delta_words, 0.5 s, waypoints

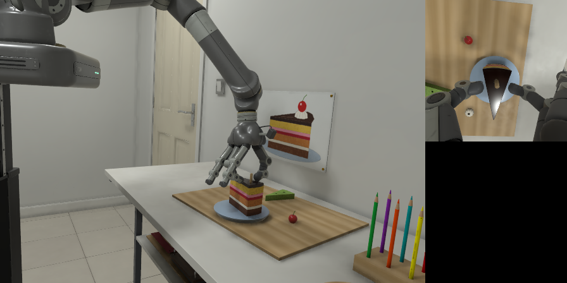R 123 247 901, 9 98 -15, -80 -2 -60, 47, tips 0 -36 158, 30 121 159, 0 34 161, -30 123 159. Base. Camera 365, 1 15 99, 100 -6 0

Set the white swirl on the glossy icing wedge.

R left 2 up 57 away 15 tipnear 3 ccw 25 tipright 3 open 1t500499500i500503498m500500500r500502498 B500500500
